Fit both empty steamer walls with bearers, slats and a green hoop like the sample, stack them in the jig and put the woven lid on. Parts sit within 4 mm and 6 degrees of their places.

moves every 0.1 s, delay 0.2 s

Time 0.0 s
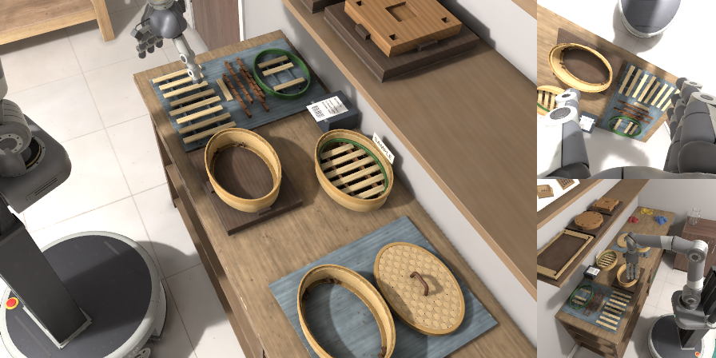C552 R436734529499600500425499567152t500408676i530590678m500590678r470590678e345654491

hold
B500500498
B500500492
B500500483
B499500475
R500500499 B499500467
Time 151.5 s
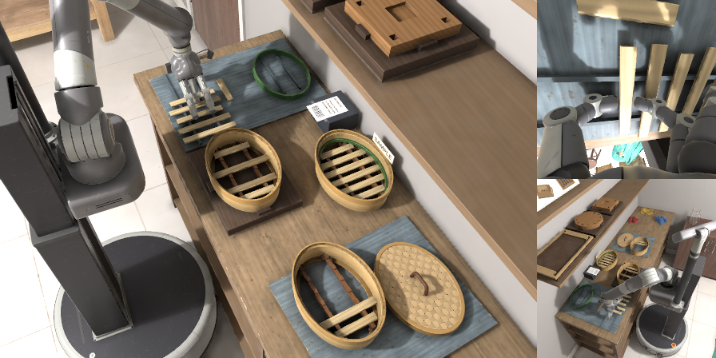C552 R434824588507598484542482411023t500475658i530624657m500522661r470625657e375688551

Rt500505500m500494499
hold
Rt500505500m500495500
Rt500499500m500499500
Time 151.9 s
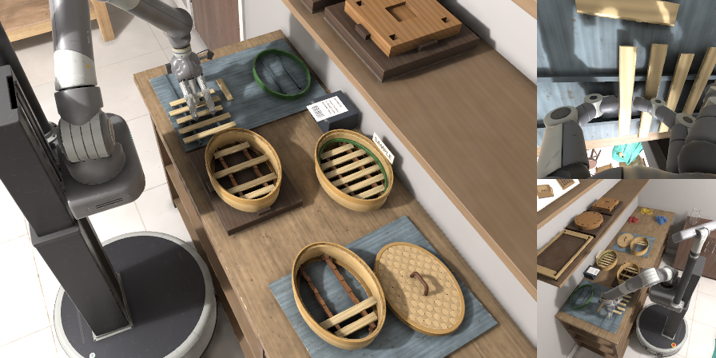C552 R434824588508598484542482411018t500477658i530624657m500519660r470625657e375688551

Rt500500499i500498502m500497498r500497502
Ri500494505r500493506
Rt500502499i500493506m500496499r500493506
Ri500492506m500497499r500492506
Ri500492506r500492506
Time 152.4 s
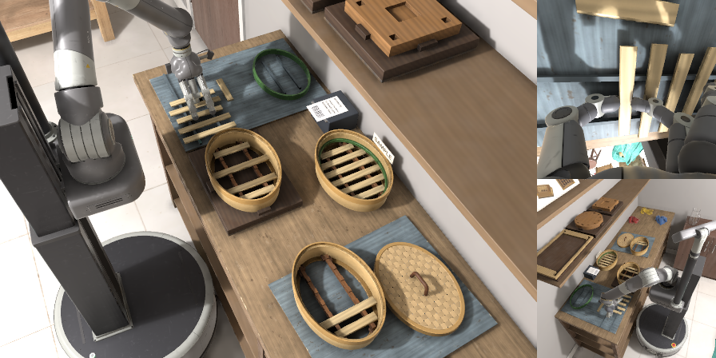C552 R434824588508598484542482411015t500478658i530621660m500517659r470620661e375688551

Ri500492506r500493505
Ri500494504r500494504
Ri500496503
hold
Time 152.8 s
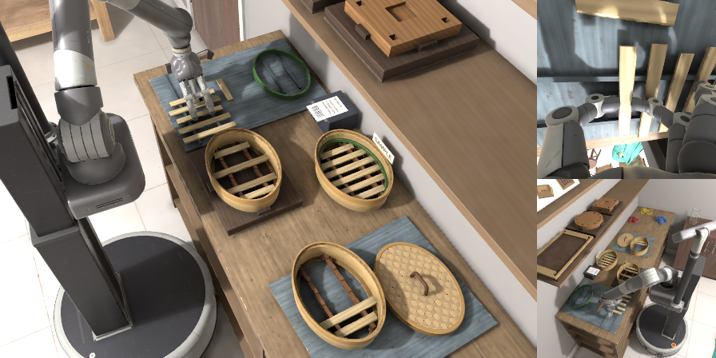C552 R434824588508598484542482411015t500478658i530611667m500517660r470611667e375688551

hold
hold
R500498500
R500497500
R501489498
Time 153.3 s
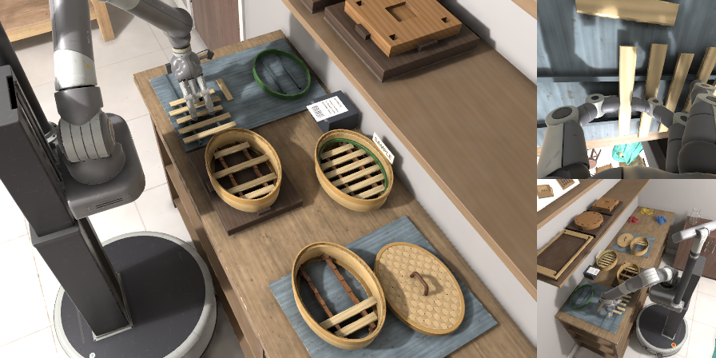C552 R434824588507598484542482411015t500478658i530609669m500517660r470609669e375688551

R503478494
R510469482501500501500
R519465465502500501500
R526467452503500501500
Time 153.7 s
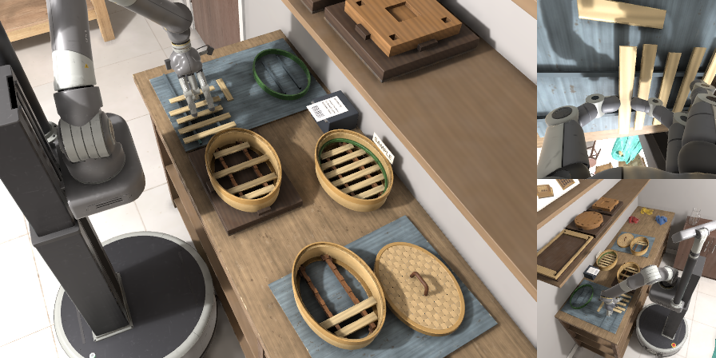C552 R434817586507599485542483411015t500478658i530608670m500516660r470608669e375684548

R529473445502501502500
R531478444502501502500
R532482443502500501500
R532485441502500501500
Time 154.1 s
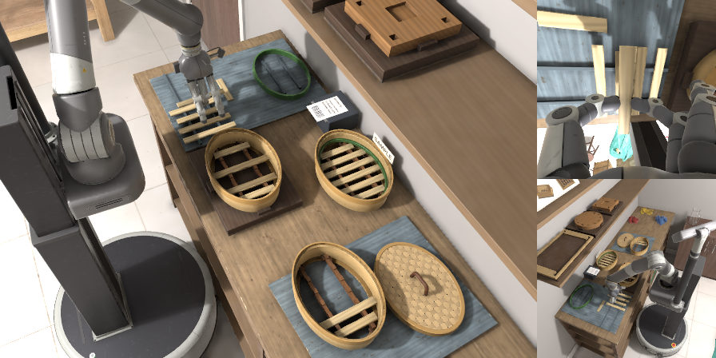C552 R446804565505599489542488410015t500478658i530608670m500516660r470608669e382670532

R533488440502501501500
R533492440502501501500e519491476
R533496440502501501500
R530502445502500501500
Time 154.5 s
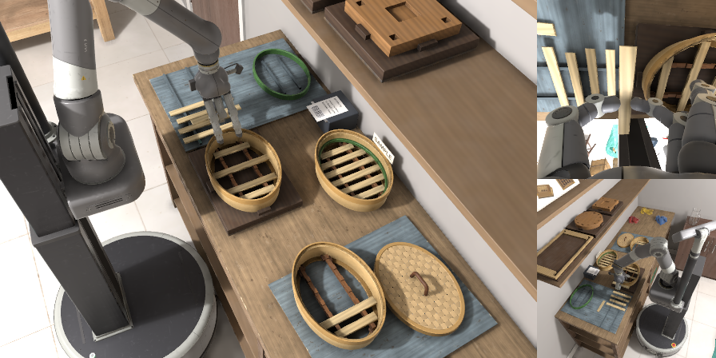C552 R461797539503600494542493409015t500478658i530608670m500516660r470608669e392661516

R527509452501500501500
R519514465500501501500
R511516480500501500500
R505513491
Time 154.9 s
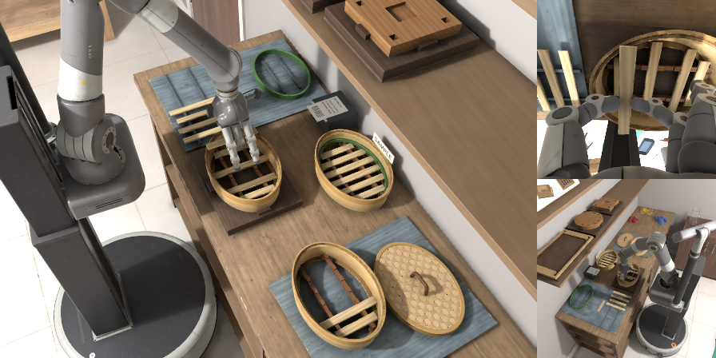C552 R473800516501600497541497409015t500478658i530608669m500516660r470608669e402660510

R501506497
hold
hold
R500500500
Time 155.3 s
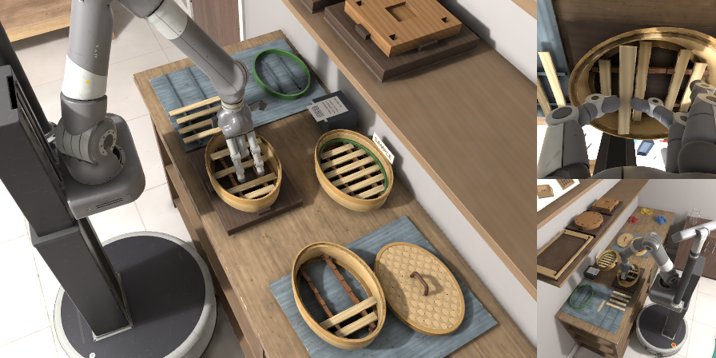C552 R475804513501600497541497409015t500478658i530608670m500516660r470608669e408662513

hold
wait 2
R499512501
R498523501500499500500
R498525501
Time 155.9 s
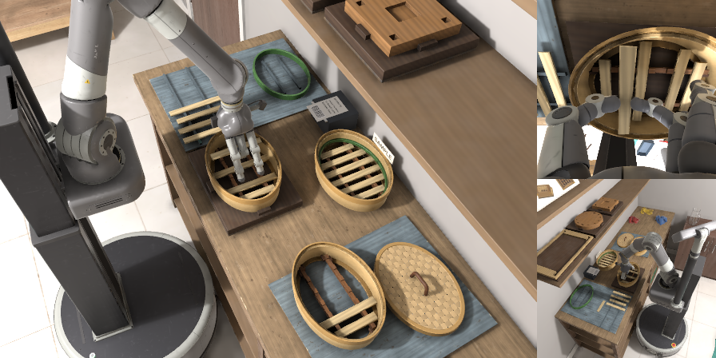C552 R475804513501600497541497409015t500478658i530608670m500516660r470608669e407662513

R498520501
R498513500
R499506500m500498499
R499504500t500501500m500499500
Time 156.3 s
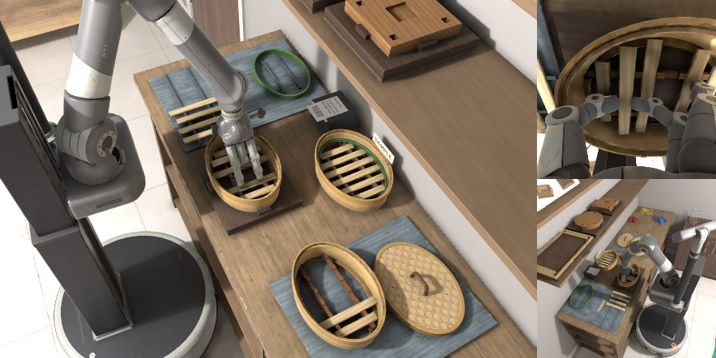C552 R475813513501600497542497409015t500478658i530608670m500516660r470608669e413666518

R500503499t500499500m500501500
Rt500497500m500502500
Rt500496500m500504500
hold
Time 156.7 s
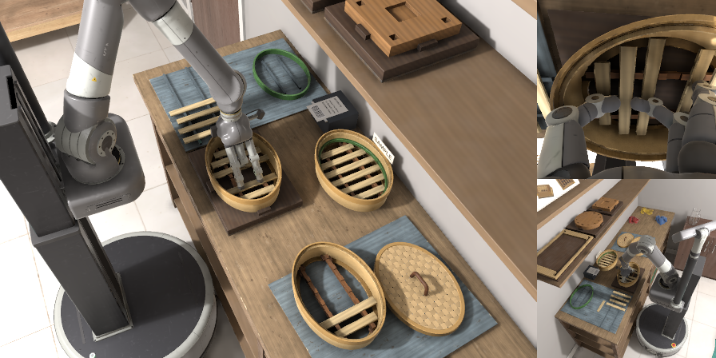C552 R475815513502600495542495409015t500478658i530611668m500517660r470610668e413667520

Rt500497501
Rt500497501i500497502
Rt500497501i500496502r500497502
Rt500497501i500496503
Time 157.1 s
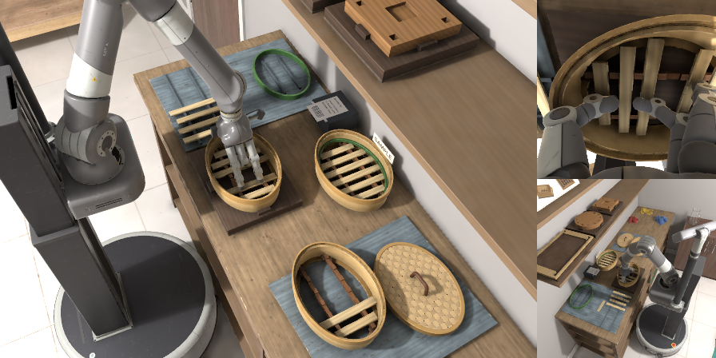C552 R475815513503600495542494409022t500475657i530611668m500520660r470610668e413667520

Rt500497501i500496503
Ri500495503r500496502
Ri500496503r500496503
R499501500i500495503
R499489500t500498502r500496503
R498476502
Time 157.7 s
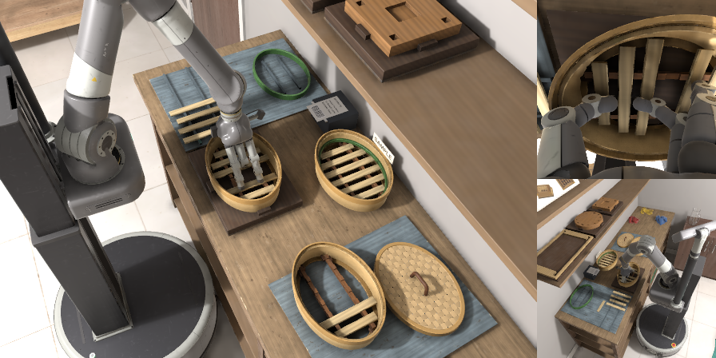C552 R475815513503600495542494409023t500474657i530610669m500520660r470610668e413667520

R491466515t500502500i500504497m500501500r500503498e477481470
R482464531500499500500i500512491r500511492e472480467
R476473545t500503499i500514490m500501500r500513490
R471486554498500500500i500512491m500501500r500512491
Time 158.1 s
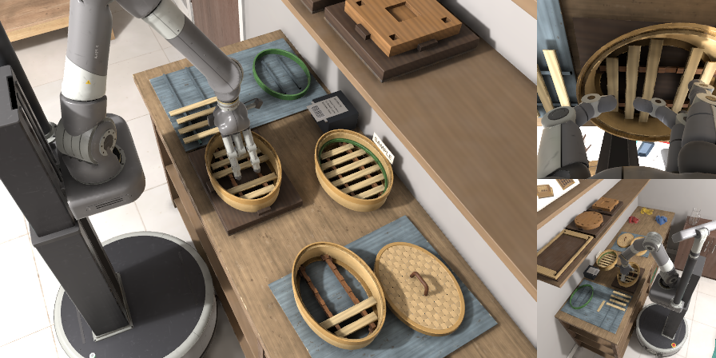C552 R472804518502600497542497409024t500473658i530608670m500521660r470608669e407662512

R469496558497500499500i500508494r500508494
R468501557i500505496r500505496
R468505556498500500500
R468509556498500500500
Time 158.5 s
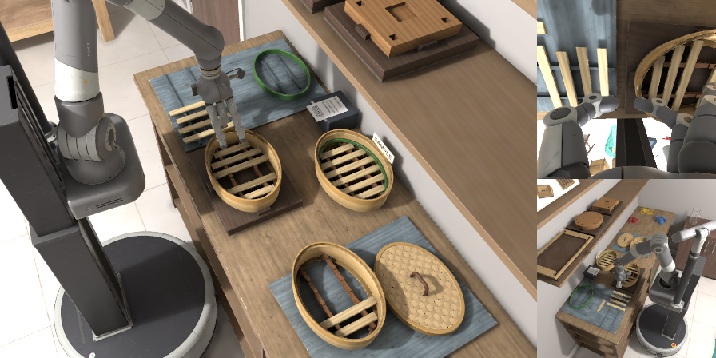C552 R459798541504600494542493410023t500475658i530623659m500522660r470623658e396659510

R469514556499499499500r500502498
R470518552499499499500
R475523543499500500500
R482526534r500503497
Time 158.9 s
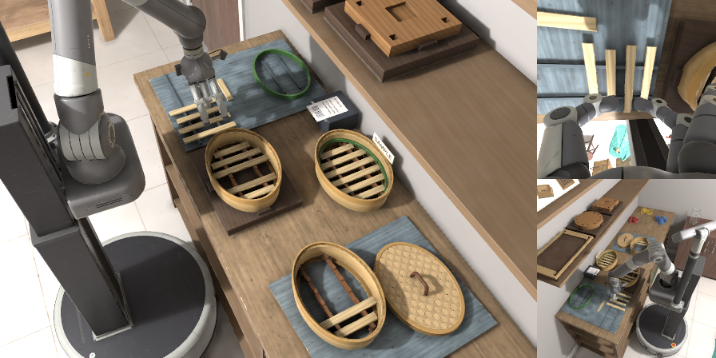C552 R445803565505599490542489410023t500475658i530625657m500522660r470623659e389664523

R489523520
R495517509501500500500
R499509502
R501503500
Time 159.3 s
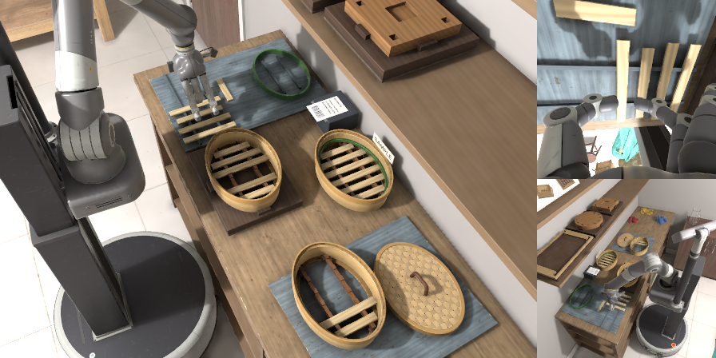C552 R437813578505599488542487410023t500475658i530624657m500522660r470622659e385673537

hold
hold
R500500500
hold
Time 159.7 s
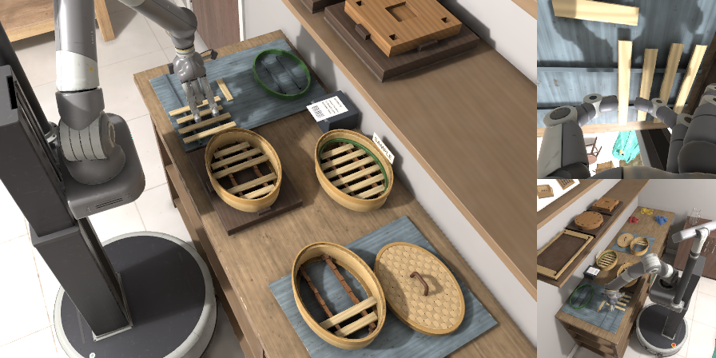C552 R437815578505599489542488410023t500475658i530624657m500522660r470622659e385674538

hold
R499507499
R498515499
R498517499
R499515499
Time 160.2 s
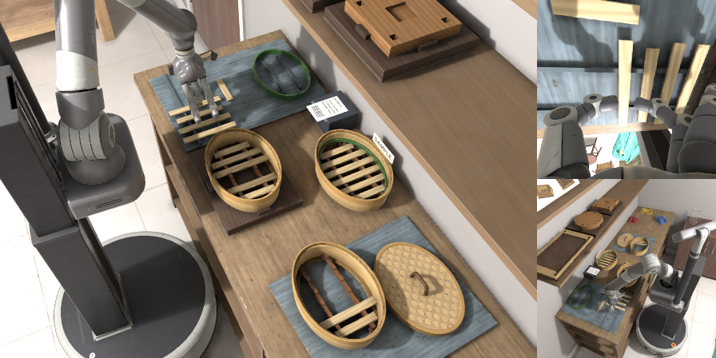C552 R437817578505599489542488410023t500475658i530624657m500522660r470622659e385675539

R499510499
R500507499
R500505500
R500503500
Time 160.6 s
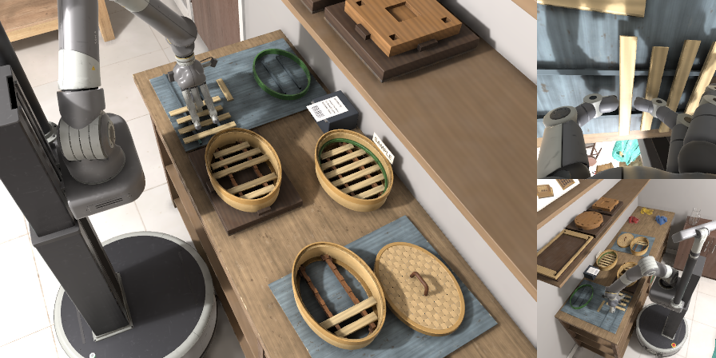C552 R437823578505599489542488410023t500475658i530624657m500522660r470622659e386678543

hold
R500500500500499500500
Rt500504500m500496500r500502498
Rt500505500m500495500
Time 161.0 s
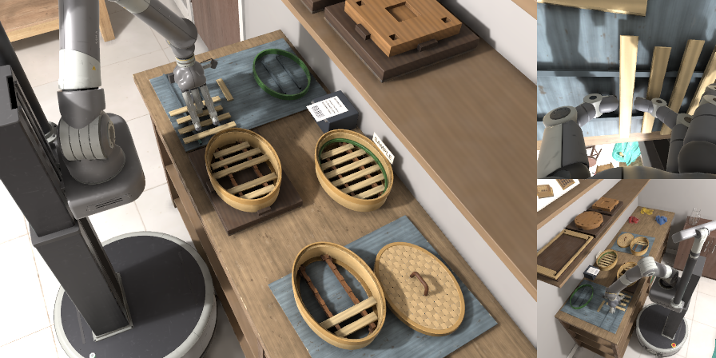C552 R437824578505599489542488410023t500475658i530624657m500522660r470622659e386679543

Rm500495500
Rt500504500m500495500r500503497
Rt500500499m500498499
Ri500496503m500497498r500499500
Ri500494505r500498502
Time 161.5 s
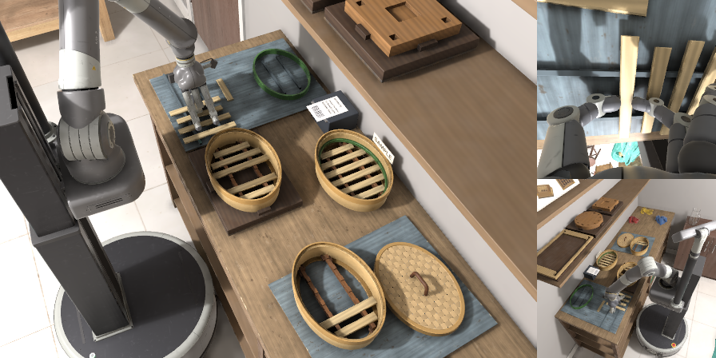C552 R437824578505599489543488410016t500479658i530624657m500518661r470621660e386679543

Rt500502499i500494505m500496498r500498502
Rm500497499r500499501
Ri500500499
Ri500501499
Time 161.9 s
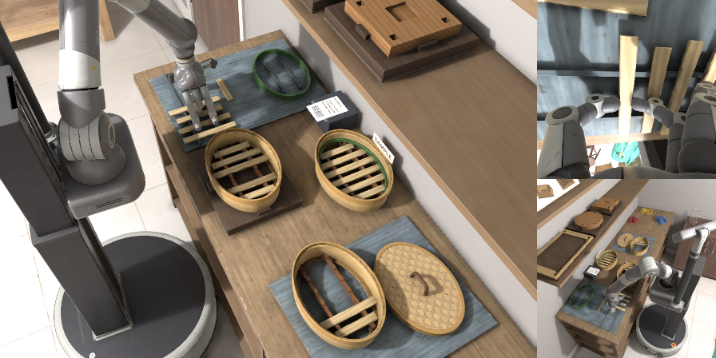C552 R437824578505599489543488410015t500479657i530615665m500517659r470617664e386679543

Rr500499501
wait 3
R500499500
R500497500
R500494499
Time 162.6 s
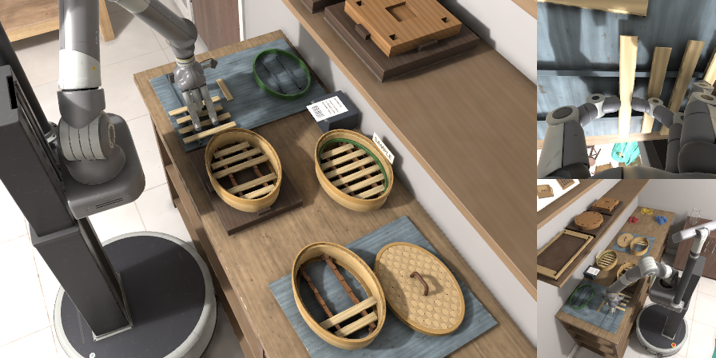C552 R437824578505599489543488410014t500479657i530612668m500517660r470616665e386679543

R501484498
R504472494
R511463482499500499500
R519460468498500499500
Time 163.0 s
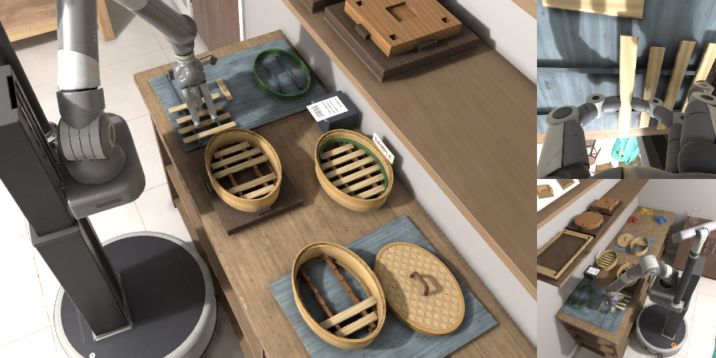C552 R437819577505599489543488410014t500479657i530612668m500517660r470616665e386677541

R526465457498500499500
R531473450497500499500
R532481446
R532486445497500499500
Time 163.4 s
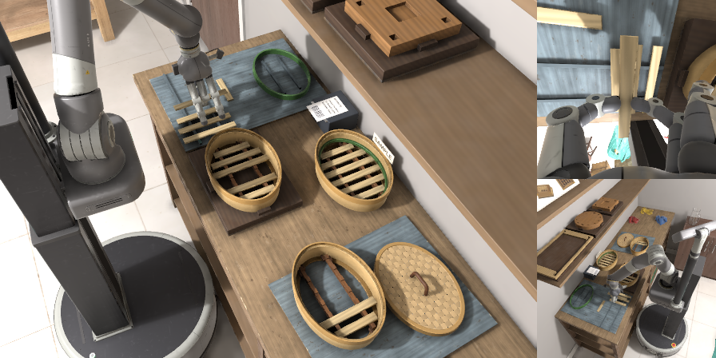C552 R444804565507599488543486411014t500479657i530612668m500517660r470616665e387666527

R533489444496500499500
R534492444496500499500
R534494444497500498500
R534495444497500498500
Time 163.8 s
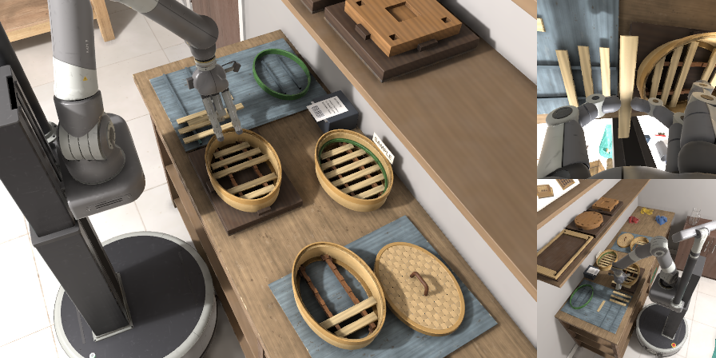C552 R461797538508598484543483411014t500479657i530612668m500517660r470616665e392661515

R533497443497500499500e513500496
R533498444497500499500
R534499444496500498500
R535500443496500498500
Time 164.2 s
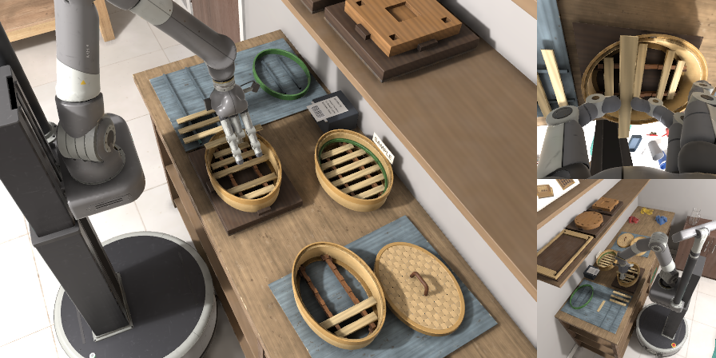C552 R475795513509598481543479412014t500479657i530612668m500517660r470616665e398659509

R534501444497500498500
R534502444497500498500
R533502444497499498500
R534503444497499498500
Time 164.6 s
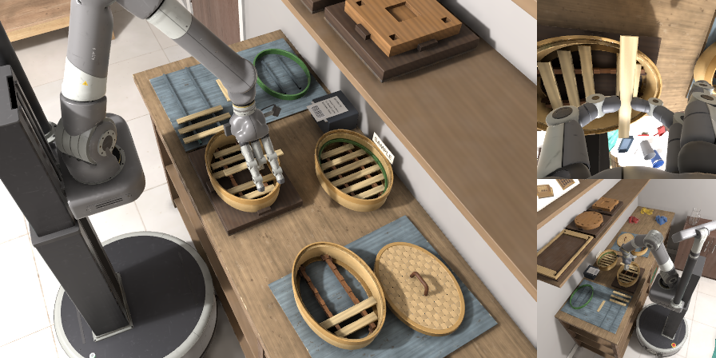C552 R491795489511597477543475413014t500479657i530612668m500517660r470616665e408661509

R534504444497500498500
R534505444497500498500
R533505444498500498500
R534505444498500498500
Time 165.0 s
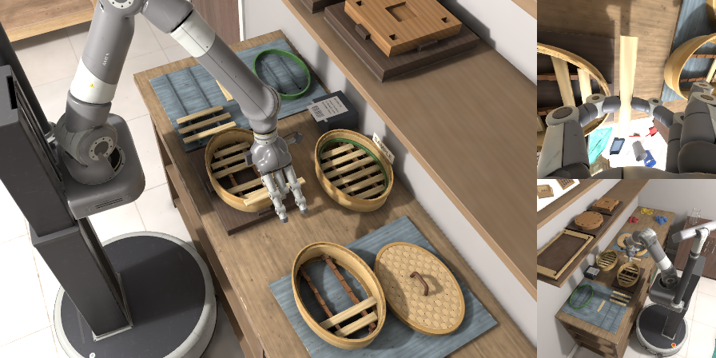C552 R504796467512596474543471414014t500479657i530612668m500517660r470616665e423665506

R534506444497500498500
R534508444497499498500
R534508444498499497500
R533509444498500497500
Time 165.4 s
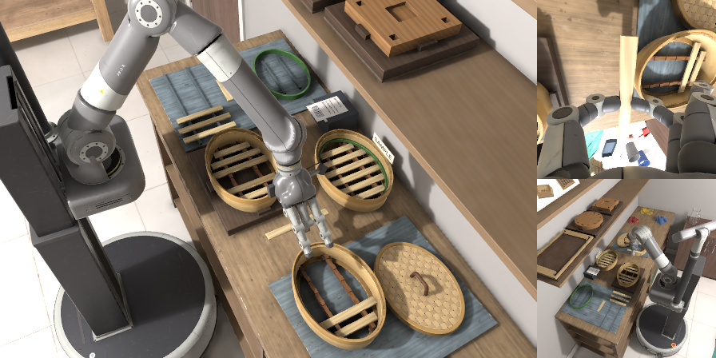C552 R518799442513595471542468415014t500479657i530612668m500517660r470616665e440672499

R533510445497500498500
R533512448
R530512453498499497500
R524512460
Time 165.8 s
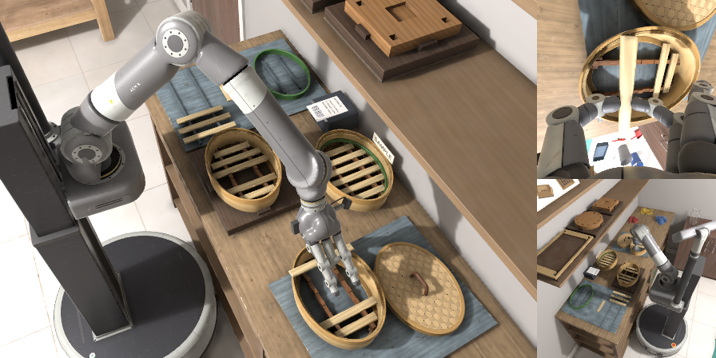C552 R535803415515593467542464417014t500479657i530612668m500517660r470616665e455683486

R517511473499500498500
R512510484499500498500
R506506493
hold
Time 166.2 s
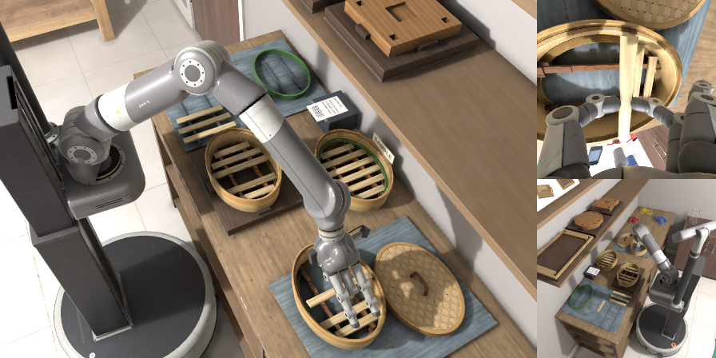C552 R544808399517593466542462417014t500479657i530612668m500517660r470616665e464693475

hold
hold
hold
hold
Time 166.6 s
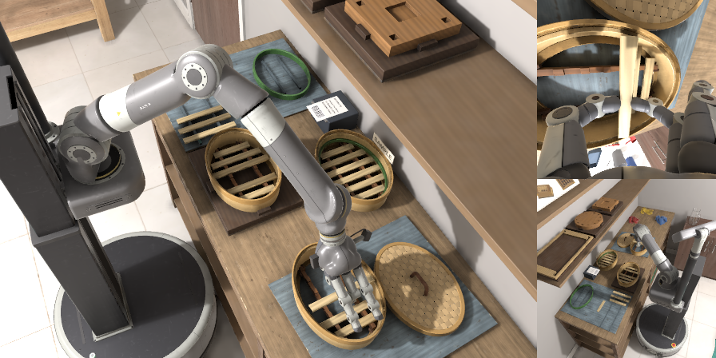C552 R545809398518592466542461418014t500479657i530612668m500517660r470616665e465695473

hold
R501511500
R501522500499500500500
R500525500
R500519500500499500500
R500512500
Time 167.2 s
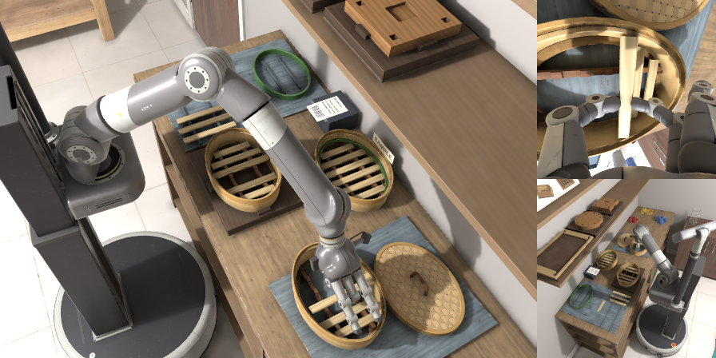C552 R545813398518592466542461418014t500479657i530612668m500517660r470616665e467697473

R500506500
R500503502
R499501502i500503498
Rt500501500i500501499m500499500
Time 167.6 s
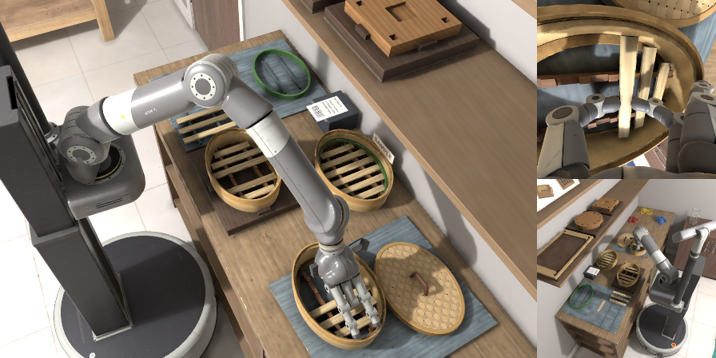C552 R545820398518592465543461418014t500479657i530612668m500517660r470616665e469700472

Rt500499500i500501500m500501500
Rt500497500m500502500
Rt500496500m500504500
Rt500497500i500503498m500504500r500503498
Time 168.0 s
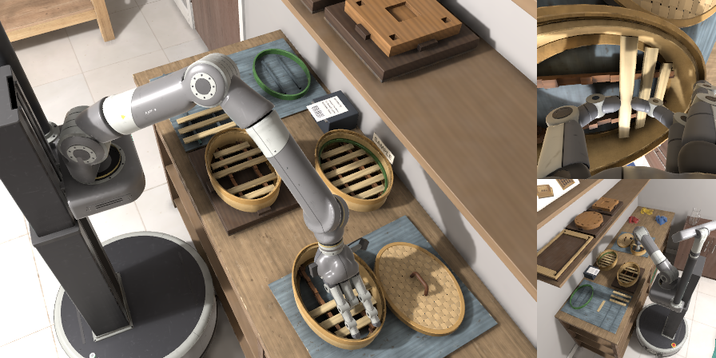C552 R545821398518592465543461418015t500479657i530613667m500517660r470616665e469700473

Ri500507494m500503500r500506495
Ri500510492m500502500r500506495
Ri500509493
Ri500506495r500505496
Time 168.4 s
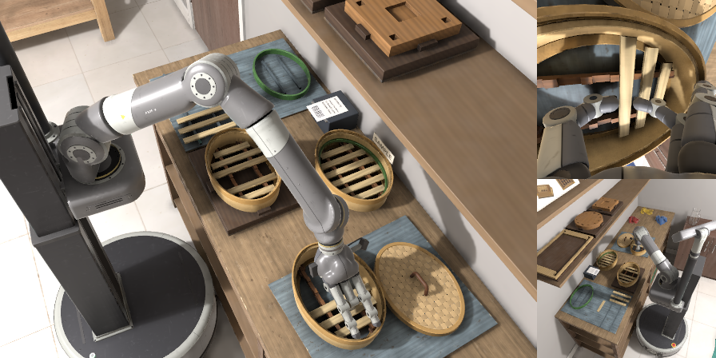C552 R545821398518592465543461418022t500476657i530615666m500521660r470617663e469700473

Rt500500501i500503497
hold
Rr500503497
R500498500i500504497
R500485500
